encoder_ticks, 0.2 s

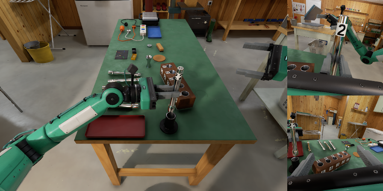R joints 35 32 6 98 -78 80 -64, 636 -289 284, 38 92 -11, 87 -32 37, 110. L joints 39 31 -47 120 82 -31 156, 513 -53 211, 22 -98 -3, -98 -22 -1, 19. Torso joints 563. Camera 136 9 557, 70 9 -71, 12 -99 0
2448,2409,2119,3166,1157,2954,1325,110,2497,2402,1512,3415,2983,1693,3820,19,563

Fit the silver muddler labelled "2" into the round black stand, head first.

2447,2409,2119,3167,1156,2954,1325,110,2472,2391,1503,3412,2979,1716,3795,0,563
